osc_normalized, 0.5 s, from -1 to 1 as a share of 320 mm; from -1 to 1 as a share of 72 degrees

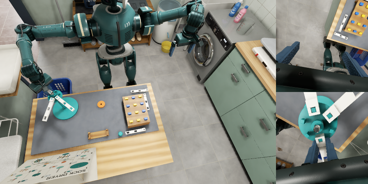R 343 -499 223, 2 1 -100, 65 -76 1, 19. L 415 302 462, 0 0 -100, 0 -100 0, 110. Base. Camera 920 -149 1070, -45 20 -87, 28 96 7

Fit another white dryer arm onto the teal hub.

[-0.002, 0.005, 0.000, 0.000, -0.004, -0.010, 1.00, 0.000, 0.000, 0.000, 0.000, 0.000, 0.000, -1.00, 0.000, 0.000, 0.000]
